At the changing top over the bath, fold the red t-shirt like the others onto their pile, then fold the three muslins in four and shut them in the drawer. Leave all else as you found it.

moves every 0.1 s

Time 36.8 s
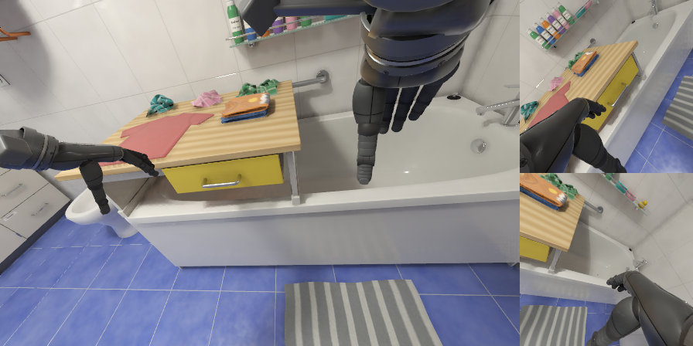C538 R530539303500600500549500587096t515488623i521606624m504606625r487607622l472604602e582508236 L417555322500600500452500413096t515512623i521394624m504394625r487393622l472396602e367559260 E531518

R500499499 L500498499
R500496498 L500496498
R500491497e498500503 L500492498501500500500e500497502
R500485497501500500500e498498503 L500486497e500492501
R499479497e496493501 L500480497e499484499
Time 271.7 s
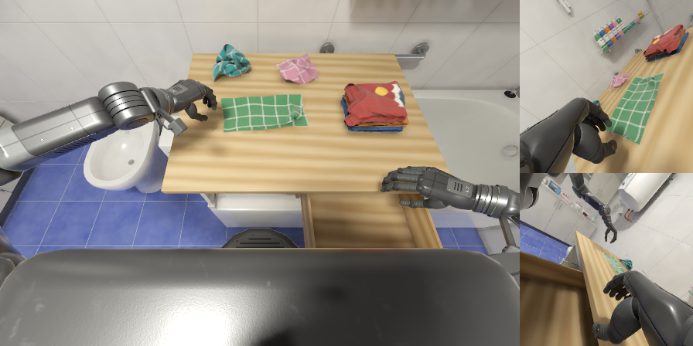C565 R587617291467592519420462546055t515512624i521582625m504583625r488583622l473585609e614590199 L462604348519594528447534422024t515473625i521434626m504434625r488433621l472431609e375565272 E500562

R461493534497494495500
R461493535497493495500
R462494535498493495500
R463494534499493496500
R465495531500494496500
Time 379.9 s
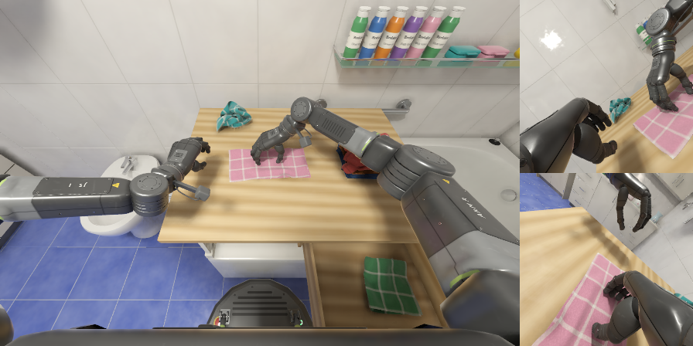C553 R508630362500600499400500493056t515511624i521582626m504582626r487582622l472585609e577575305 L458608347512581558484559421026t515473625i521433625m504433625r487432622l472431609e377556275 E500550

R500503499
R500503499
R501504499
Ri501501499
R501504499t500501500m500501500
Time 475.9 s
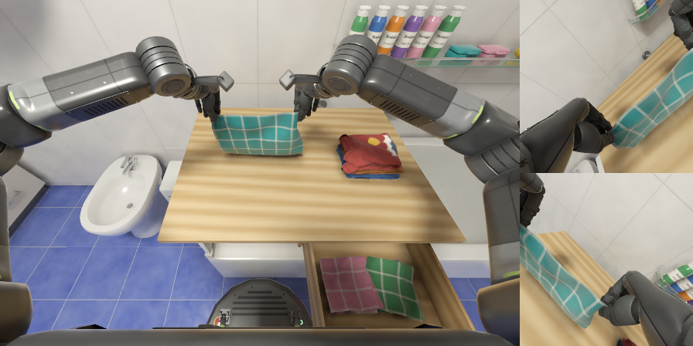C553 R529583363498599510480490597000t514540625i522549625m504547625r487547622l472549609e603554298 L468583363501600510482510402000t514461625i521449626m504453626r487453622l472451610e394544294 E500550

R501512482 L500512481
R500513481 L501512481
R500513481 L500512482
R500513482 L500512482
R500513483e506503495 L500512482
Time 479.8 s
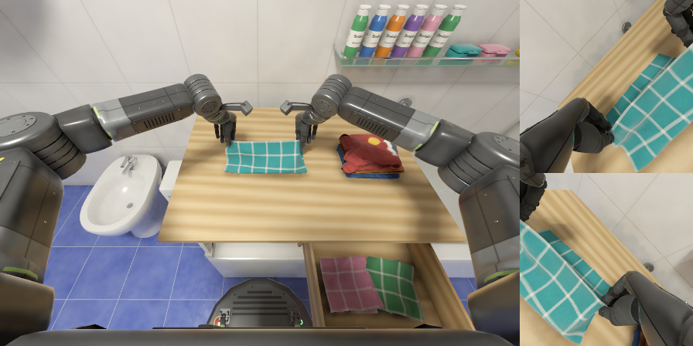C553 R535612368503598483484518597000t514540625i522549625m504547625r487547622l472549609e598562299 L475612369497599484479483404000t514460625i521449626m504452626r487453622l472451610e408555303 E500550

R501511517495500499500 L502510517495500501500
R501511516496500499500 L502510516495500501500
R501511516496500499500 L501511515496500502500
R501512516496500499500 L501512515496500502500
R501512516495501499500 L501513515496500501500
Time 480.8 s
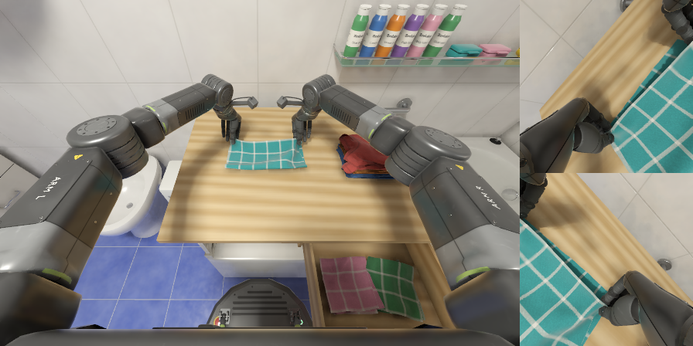C553 R536625383505594467485533593000t514540625i522549625m504547625r487547622l472549609e578566307 L476625384493595468480468408000t514460625i521449626m504452626r487453622l472451610e432561309 E500550

R500506506499500499500 L500506506499500500500
R499504504 L500504504499500500500
R499502502 L500502502
R500500500 L500500500
hold
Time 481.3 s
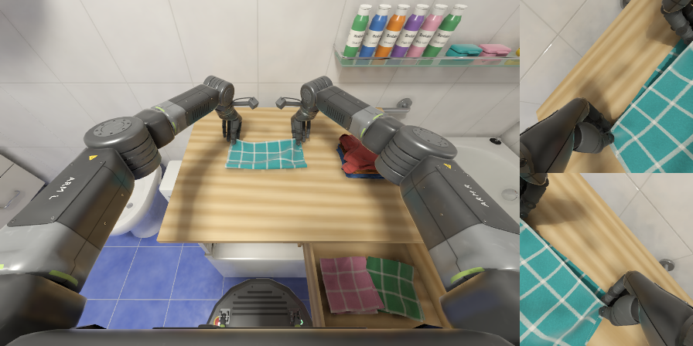C553 R536627385506594467485534593000t514540625i522549625m504547625r487547622l472549609e573566308 L476627386493594467480466408000t514460625i521449626m504452626r487453622l472451610e438562310 E500550

hold
hold
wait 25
R499499501 L499499500
R498499503 L499499501
R498499504499500501500 L498500503
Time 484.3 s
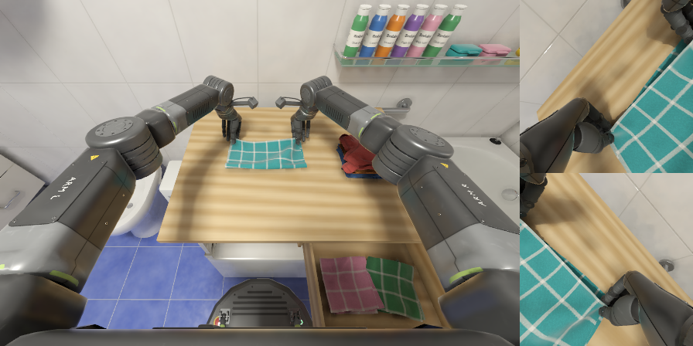C553 R536627386506594467485534593000t514540625i522549625m504547625r487547622l472549609e572566309 L475627387493594467480466408000t514460625i521449626m504452626r487453622l472451610e438563310 E500550

R498500504 L498500503
R498500504500499500500 L498500503500500501500
R498499503 L498499502
hold
hold
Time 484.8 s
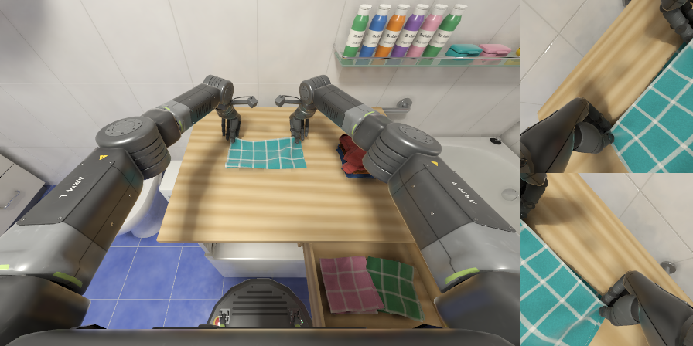C553 R535628388506594466484534592000t514540625i522549625m504547625r487547622l472549609e567565310 L475628388492594467480466408000t514460625i521449626m504452626r487453622l472451610e442563310 E500550

R500499499
hold
hold
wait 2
R500498498t502514495i498493497m500498498 Lt502487495i500509497m501503498r500499500
R500497499t502506498i499501500m500504500r500506500l499505500 L500498499t501495497i500501499m500497499r500493500l499495500
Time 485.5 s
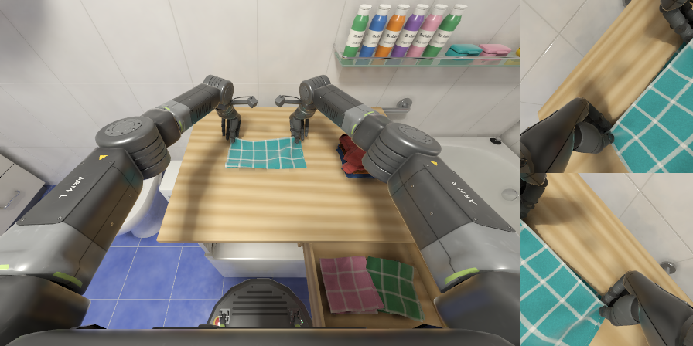C553 R535628388506594466484534593000t514540625i522549625m504548625r487547622l472549609e566565310 L475628388492594467480466408000t515460625i521449626m504452626r487453622l472451610e442562310 E500550

Rt501495499i499510500m500513500r500512500l498515501 Lt501505499i500489501m500487500r499483502l499487500
R500497499t502490499i500515500r500515501l500515500 L500497499t500510500i499491499r500487500l500486500
R500497499t502488499i499516499m501515500r501509500l500512500 Lt501512500i500486499m500486500r501492499
R500496499t501491500i499510499m500508500r501507500l501506499 L500497499t500508501i500492500m500493500r501495498l500493500
Rt500497500i499503500m500504500 Lt500503500i500495500l501496500
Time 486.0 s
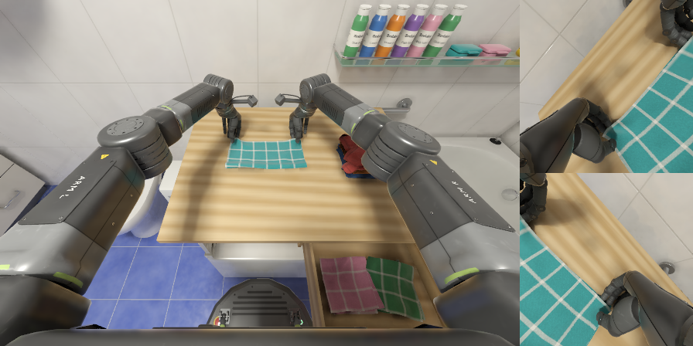C553 R536627389506594466484534593021t515529624i521565625m504565625r488563622l472566609e566565310 L475627389492594467480466408021t515471624i521435625m504436625r488438621l472435610e443562310 E500550

R499497499 L499497499
Li500501500
hold
L500499498
R501499498
hold
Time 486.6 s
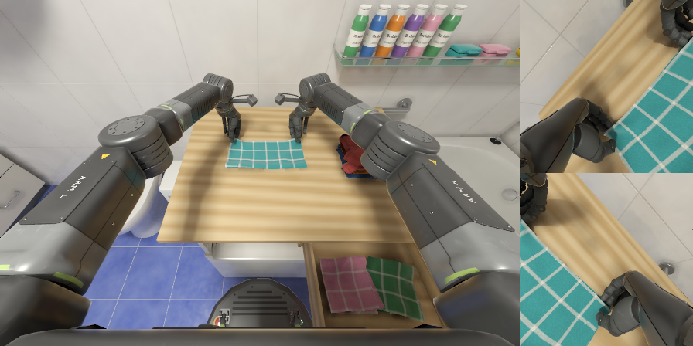C553 R535627389506594466484534593020t515529624i521565625m504565625r488564622l472567609e566565310 L475627389492594467480466408021t515471624i521436626m504436625r488435621l473433610e444562310 E500550

hold
hold
R500499497 L500499497
hold
hold
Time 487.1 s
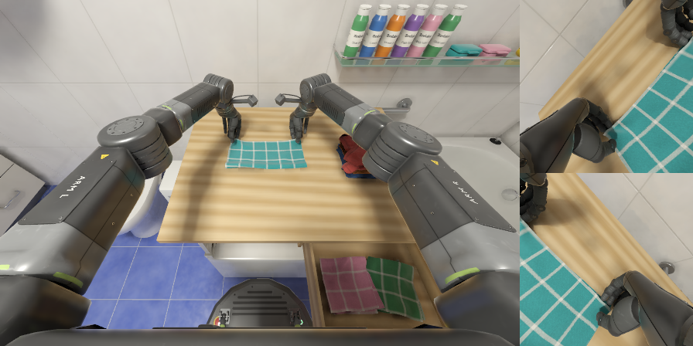C553 R536627389506594466484534593020t515529624i521565625m504565625r488564622l472567609e566565310 L475627389492594467480466408021t515471624i521436626m504436625r488435621l473433610e443562310 E500550

hold
R499496501501500500500 L498497500
R500494503502500501500 L498494502502501499500
R500491507504500501500 L498490505504501498500
R501488508506500501500 L496487507505500498500
R499483504507498502500 L494483504507499498500e479491500
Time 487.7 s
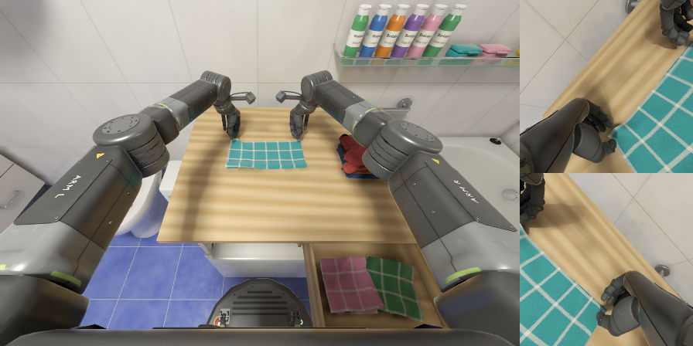C553 R536624392505596471484530594020t515529624i521565625m504565625r488565622l472567609e567564310 L474624391494595471479470407021t515471624i521436626m504436625r488435621l473433610e442561310 E500550

R499480499508495502500 L492479498509499498500
R497478494509493502500e529495495 L490478493509499498500
R495477491509493502500 L490478490509499498500
R494479491508492502500 L489479490509500498500
R494482492507492502500 L489482489509500498500
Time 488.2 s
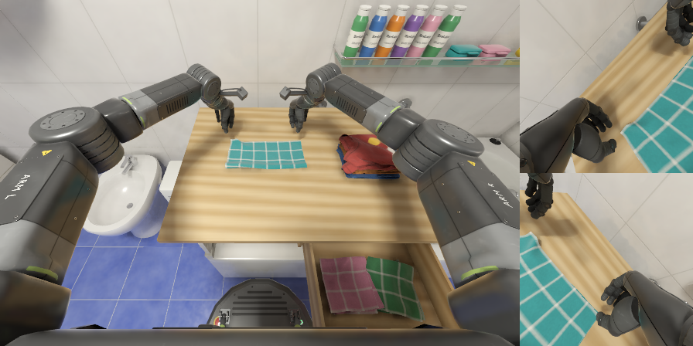C553 R534614391504599486472515595020t515529624i521565625m504565625r488565622l472567609e581562307 L469614390497599487480486403021t515471624i521436626m504436625r488435621l473433610e421556308 E500550

R494487492505491502500 L490485489507499498500
R493489492503489502500 L490486489506499499500
R493491492502488502500 L490487488505499499500
R492491492502488502500 L489488487505499499500
R493491492502489501500 L489488486505500499500
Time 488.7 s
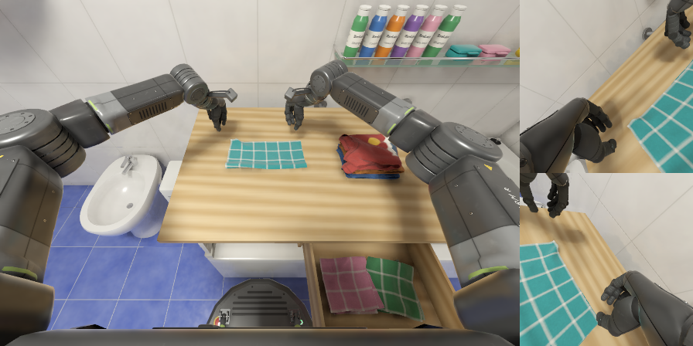C553 R530609387503600493454508589020t515529624i521565625m504565625r488565622l472567609e586562305 L464608385499600498481498402021t515471624i521436626m504436625r488435621l473433610e407554302 E500550

R492491492502489501500 L489488485505500499500
R492492492501488502500 L489489484505499499500
R491494491501488502500 L489490482505499499500
R491495491502488501500 L489491481505499499500
R491495491502489501500 L490492481505499499500e480497485
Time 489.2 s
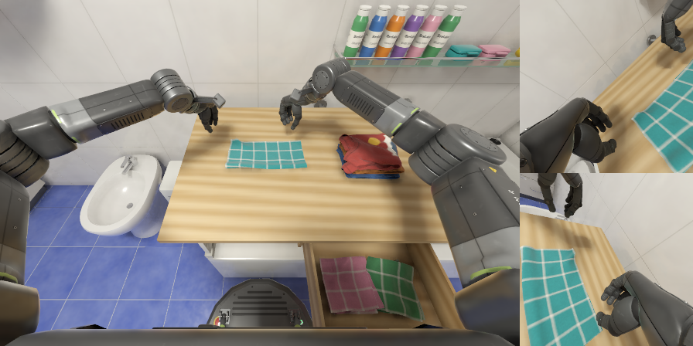C553 R526606384502600496437504577020t515529624i521565625m504565625r488565622l472567609e587563305 L459603377501600508482508402021t515471624i521436626m504436625r488435621l473433610e395553295 E500550

R491495491502489501500 L490494480505500499500e481497485
R491496491501489502500 L490495480505500499500
R492497492501491501500 L491497483504500499500
R494498494501493501500 L494497486503499499500
R495499495501495501500 L496498490
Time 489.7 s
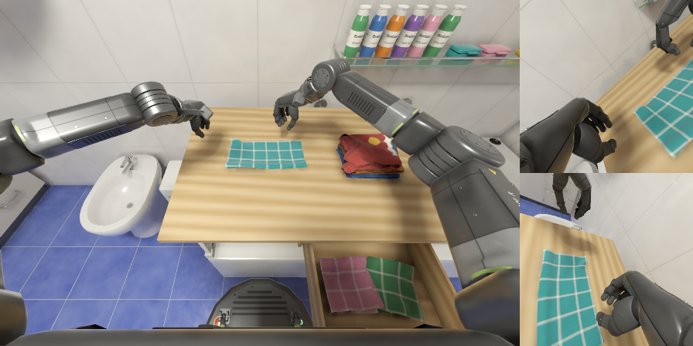C553 R521604380501600499424501565020t515529624i521565625m504565625r488565622l472567609e588564305 L454601369503599516483516403021t515471624i521436626m504436625r488435621l473433610e387552287 E500550

Re500498500 L497499493501500500500
R499499498500499500500
hold
hold
hold
hold
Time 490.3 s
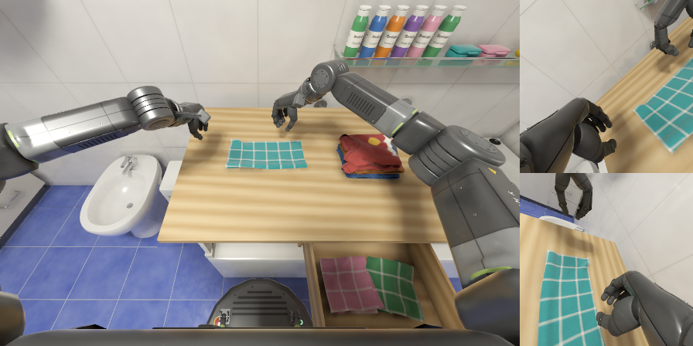C553 R520605380500600499423501564020t515529624i521565625m504565625r488565622l472567609e588563305 L453601367503599517483517403021t515471624i521436626m504436625r488435621l473433610e385553286 E500550

hold
hold
R501499499 L501498500
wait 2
L501499499
R501498499
hold
Rt500493500i500506500m500506500r500507500l500507500 L500499498t500505500i500494500m500494500r500494500l500494500
R499499499500499500500t500488500i500512500m500512500r500510500l500512500 L500498497t500511500i500489500m500489500r500489500l500489500
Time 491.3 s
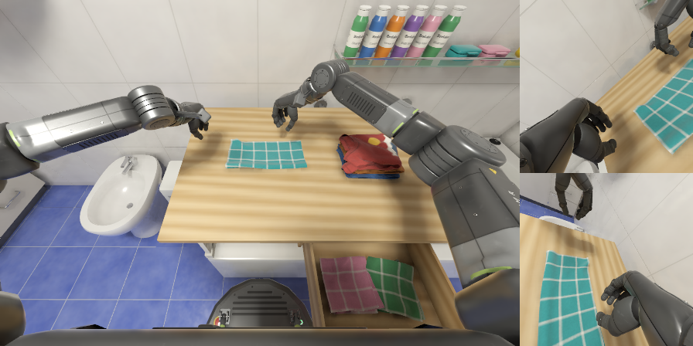C553 R521604380500600499423501564022t515528624i521565625m504566625r488566622l472568609e588563305 L453601368503599517483517403022t515472624i521435626m504435625r488434621l473432610e385553286 E500550

R498500498501497500500t500483500i500517500m500517500r500516500l500514500 L499498494t500516500i500484500m500484500r500484500l500487500
R496501497501495501500l501509500 L498497491501500500500t500518500i500483500m500483500r500483500l500483499
R494502497500493501500r500508499l501506500 L496496487502500500500t500518500i500482500m500482500r500483501l500485499
R492502496500491500500m500502500l500504500 L495495485502500500500t500518500i500482500m500482500r500482500l500485497
R491503495500490500500 L494495483502500499500t500518500i500483500m500482500r500482500l500487495
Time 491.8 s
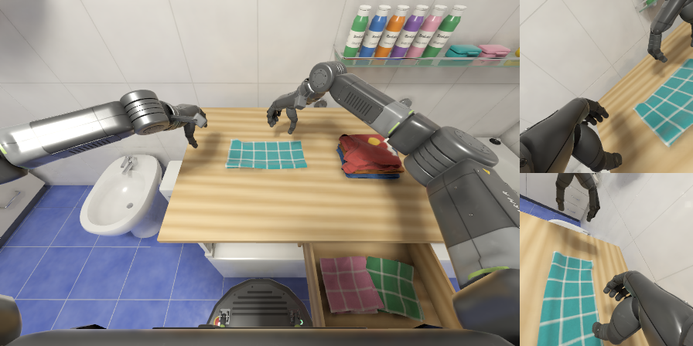C553 R518606379500600500417500555055t515512624i521582625m504582625r488582621l473584609e585564305 L452600363503598519484519403073t515497625i521409626m504409626r488409622l472408608e382553283 E500550

R492504496500490500500 L495495483502500499500t500516498i500488499m500485499r500484500l500489495
R492506496500490500500 L495494482502500500500i500492498r500490500l500492496
R492506495500490500500 L495494483502500500500i500496499m500496500l499493496
R493507495500490500500 L494494482502500500500
R493506495501490500500 L495495482502500500500
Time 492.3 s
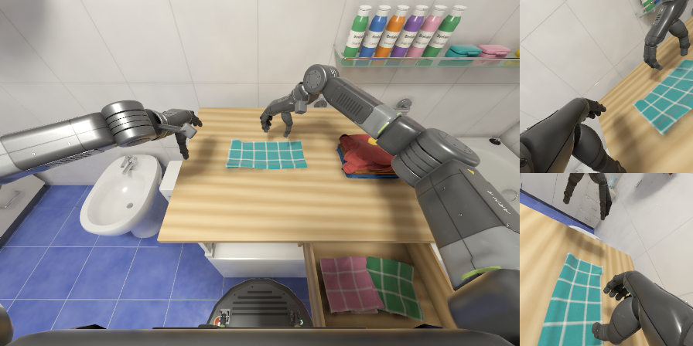C553 R514609377500600500408500540056t515511624i521582625m504582625r488582621l472585609e581566307 L449597355504597523484523404096t515513623i521394624m504394625r488393622l472398603e377553275 E500550

R493507495501490500500 L495495482
R493507495500490500500 L495495482502500500500
R493508495500490500500 L495495482502500499500
R494508495500490500500 L494495483502500499500
R494509495500490501500 L495495483
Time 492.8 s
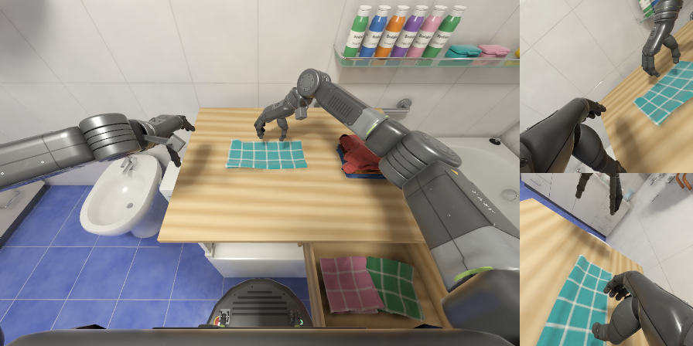C553 R510613375500600500403500522056t515511624i521582625m504582625r488582621l472585609e576569308 L445595346505596526484527405096t515513623i521394624m504394626r488393622l473398604e372553267 E500550

R495509495500490501500 L495495482502500500500
R495511495500490500500 L495494482502500500500
R495511495500490500500 L495494482502500500500
R495511495500491500500 L496495484502500500500
R497510496501492500500 L496496486
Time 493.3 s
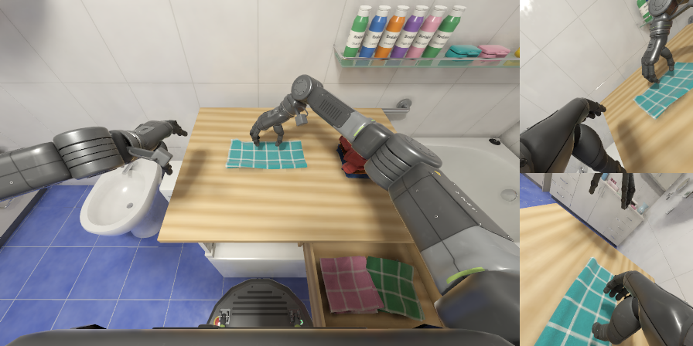C553 R507619373499600500400499505056t515511624i521582625m504582625r488582621l472585609e570571309 L443593338505595530484530406096t515513623i521394624m504394626r488393622l473398604e369552259 E500550

R498507496500494500500 L498497490501500500500
R499504498500496500500 L499497493
R500502499 L500498496
hold
hold
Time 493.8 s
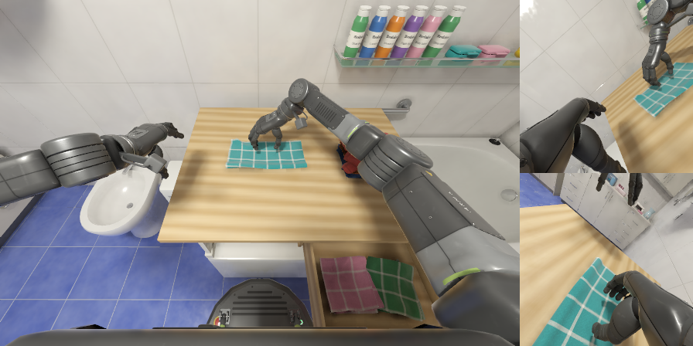C553 R506622372500600500400500499056t515511624i521582625m504582625r488582621l472585609e567572309 L442592335505595530484531406096t515513623i521394624m504394626r488393622l472398603e367552256 E500550

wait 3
R501501499
R501504498
R501507498
R501509498
R501510499
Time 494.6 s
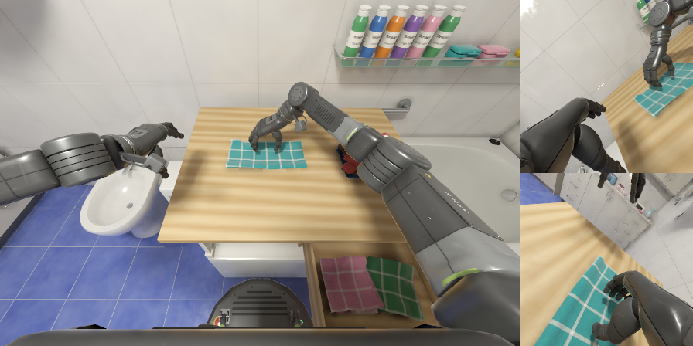C553 R506625372500600500400500499056t515511624i521582625m504582625r488582621l472585609e567573308 L442592335505595530484531406096t515513623i521394624m504394626r488393622l472398603e367552256 E500550

R501510499
R502507499
R502505498
R502503499
R501501499
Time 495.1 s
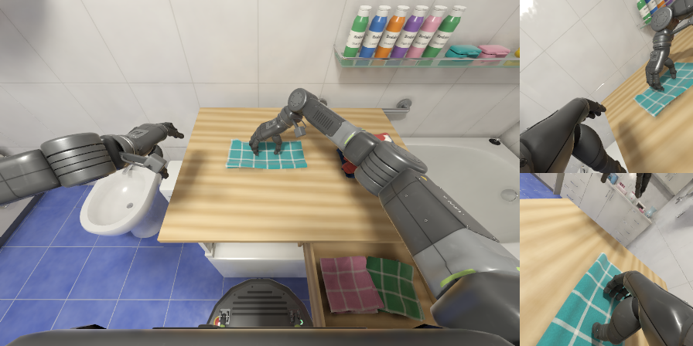C553 R506629372500600500400500499056t515511624i521582625m504582625r488582621l472585609e566575308 L442592335505595530484531406096t515513623i521394624m504394626r488393622l472397603e367552256 E500550

hold
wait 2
R501500499
R501501499
R501503499
R501503499
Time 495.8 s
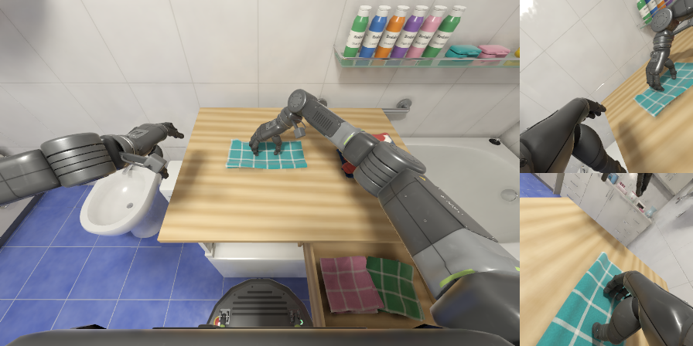C553 R506630372500600500400500499056t515511624i521582625m504582625r488582621l472585609e566575308 L442592335505595530484531406096t515513623i521394624m504394626r488393622l472397603e367552256 E500550

R501503499
R501503499
R501504499
R501505499
R501504499
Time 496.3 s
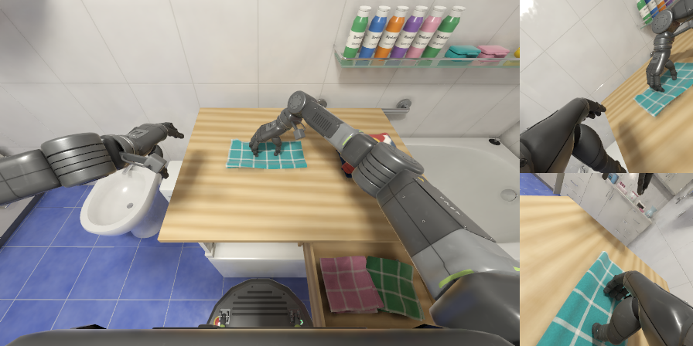C553 R506631373500600500400500499056t515511624i521582625m504582625r488582621l472585609e565576308 L442592335505595530484531406096t515513623i521394624m504394626r488393622l472397603e367552256 E500550

Rt500501501
hold
Ri501500501m500501501
hold
Rt499502500
hold
Ri500498499m500497500r500497500l500498500
Rt500508500i500492500m500492500r500492500l500492500
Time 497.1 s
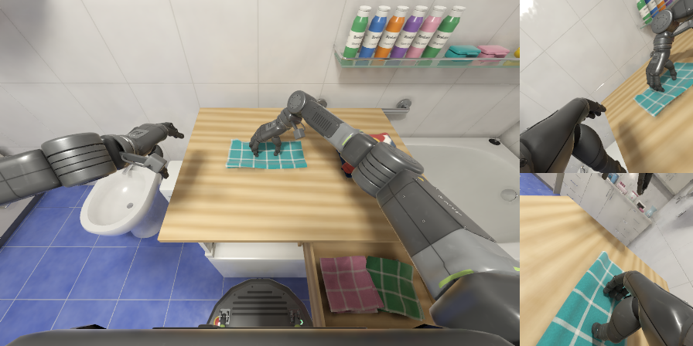C553 R506631373500600500400500499055t515511625i521581625m504581625r488581621l472584609e565576308 L442592335505595530484531406096t515513623i521394624m504394626r488393622l472397603e367552256 E500550

Rt500512500i500488500m500488500r500488500l500489500
Ri500488500m500488500r500488500l500489500
R501504498t500511500i500487500m500488500r500489500l500489500
Rt500511500m500489500r500490500l500489500
R501504499t500512500i500494500m500495500r500496500l500495500
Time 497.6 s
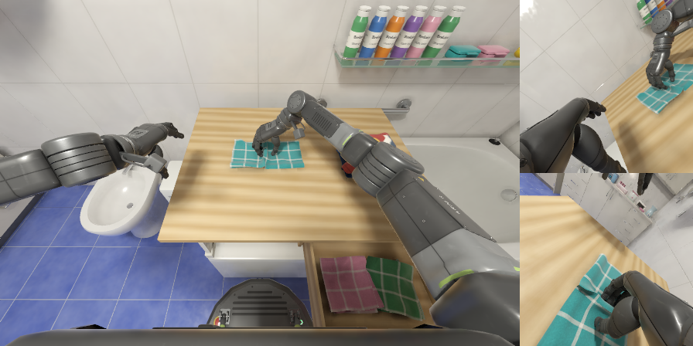C553 R506630372500600500400500499027t515522625i521565626m504563626r488564621l472566609e565576308 L442592335505595530484531406096t515513623i521394624m504394626r488393622l472397603e367552256 E500550

Rt500508499r500495500l500494500
Rt501508498i500493499m500498499r500492500l500492500
R500503498t501511497i500491498m500495499l500491500
R501503498t501512497i500490498
R502503499m500496499r500497500
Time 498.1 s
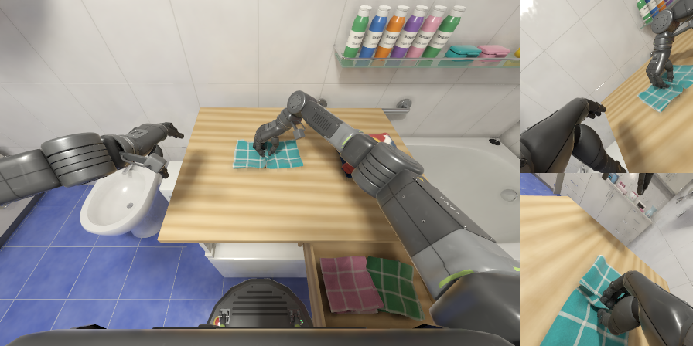C553 R506631372499600500400499499006t516535623i521555624m504558624r488555621l472556610e565576308 L442592335505595530484531406096t515513623i521394624m504394626r488393622l472397603e368552256 E500550

R502503499t500506499i499495499m500497500r500498500l500498500
Rr500497500
Rt500504499i500496499m500498500l500498500
R502504499t500503500m500498500r500497500l500497500
Rt500501500i500498500
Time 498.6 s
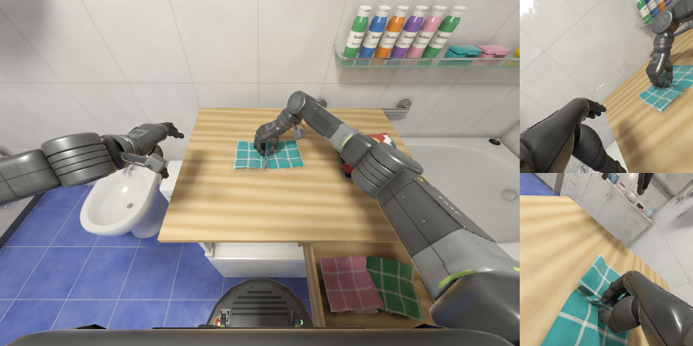C553 R506631372499600500400499499002t516537623i521554624m504555624r488552622l472553610e565576308 L442592335505595530484531406096t515513623i521394624m504394626r488393622l472397603e368552256 E500550

Rt500499500r500498500
Rt500499500r500498500l500498500
Rt500498500i500499500
Rt500498501
hold
Rt500498501i500501501m500500501
hold
Rr500499500
Rt500501500i500499500m500499500
R503504499t500506499i500497499m500498499l500499500
Rt501510498i500495498m500497499r500499500
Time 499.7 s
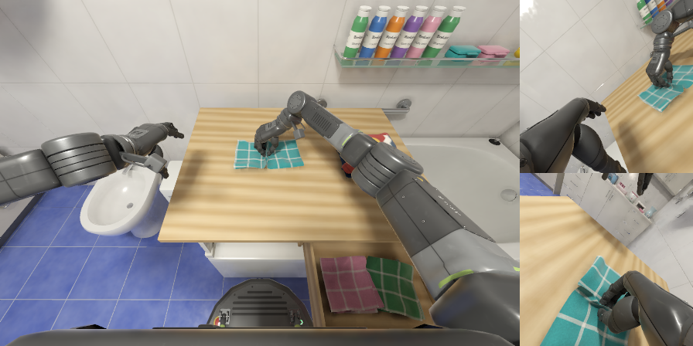C553 R506631372499600500400499499002t516535623i521552625m504553625r488549622l472551610e565576308 L442592335505595530484531406096t515513623i521394624m504394626r488393622l472397603e368552256 E500550

Ri500494498
R502503499m500497499r500498500
Rt500509497l500499500
Ri499493498m500497499
hold
hold
Rt500510497m500497499
R502503499
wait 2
R502501499i500493498
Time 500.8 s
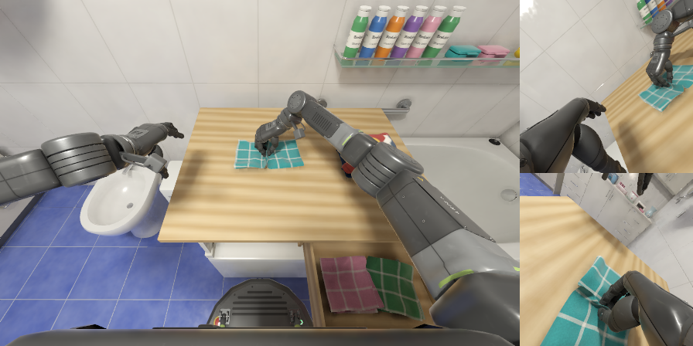C553 R506631372499600500400499499000t516536624i521551626m504552625r488547622l472549610e565576308 L442592335505595530484531406096t515513623i521394624m504394626r488393622l472397603e368552256 E500550

R502499499
R501495499t501511497i500493497m501497499
R501490499
R501484499i499493497
R501481499500500499500
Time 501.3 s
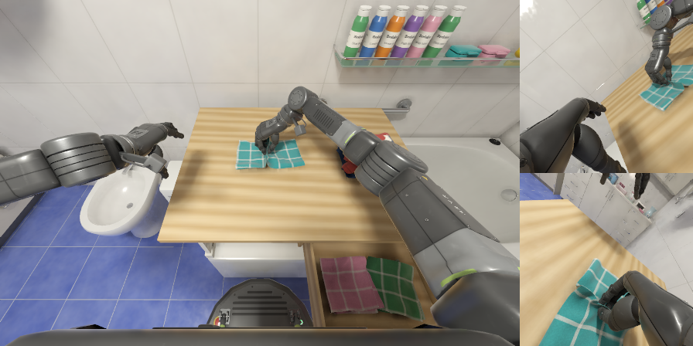C553 R506626372500600500400500499000t516537624i521552626m504552625r488547622l472549610e566575308 L442592335505595530484531406096t515513623i521394624m504394626r488393622l472397603e367552256 E500550

R500478499m500496498
R500477499
R501477498
R501476498
R502476497
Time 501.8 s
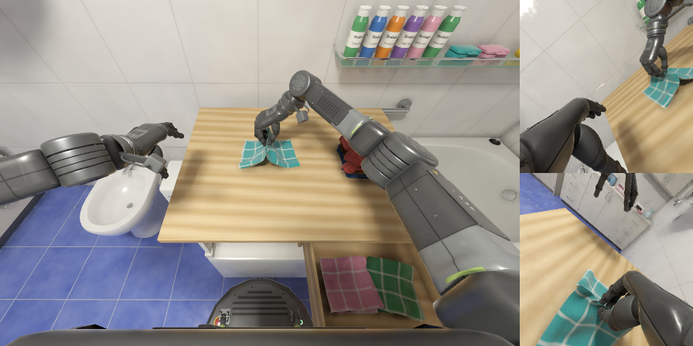C553 R506615372501600500400501499000t516537624i521552626m504551625r488547622l472549610e568570309 L442592335505595530484531406096t515513623i521394624m504394626r488393622l472397603e367552256 E500550

R502476496
R502476495
R501478495
R502481494e507490501
R503482494
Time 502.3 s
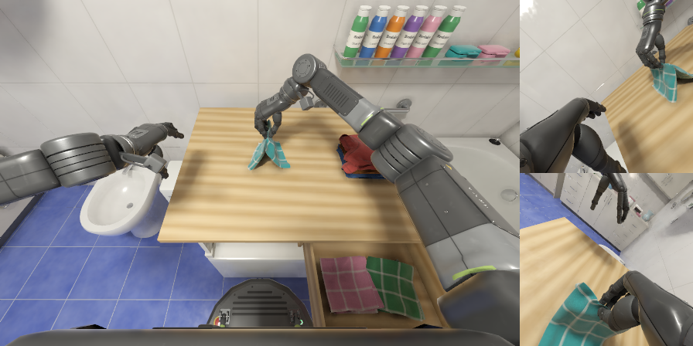C553 R507605370501600500400501499000t516537624i521552626m504551625r488547622l472549610e572566309 L442592335505595530484531406096t515513623i521394624m504394626r488393622l472397603e367552256 E500550

R504483492
R504485489
R506485487
R507485484
R509486482
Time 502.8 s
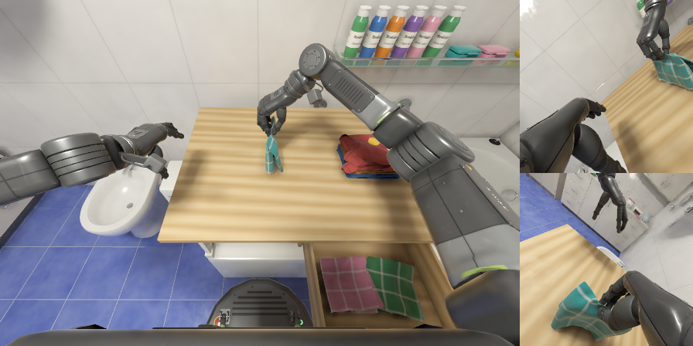C553 R509597364501600500400501499000t516537624i521552626m504551625r488547622l472549610e578564308 L442592335505595530484531406096t515513623i521394624m504394626r488393622l472397603e367552256 E500550

R509487480
R509489480
R509490480
R509493482
R507494485
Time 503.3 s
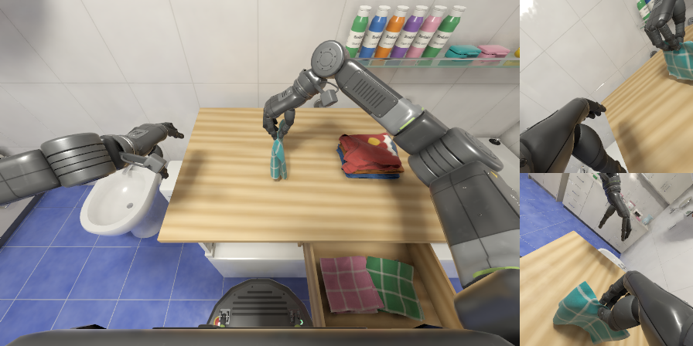C553 R513593355501600500400501499000t516537624i521552626m504551625r488547622l472549610e588564305 L441592335505595530484531406096t515513623i521394624m504394626r488393622l472397603e367552256 E500550

R505496490
R503497494
R502499496
hold
hold
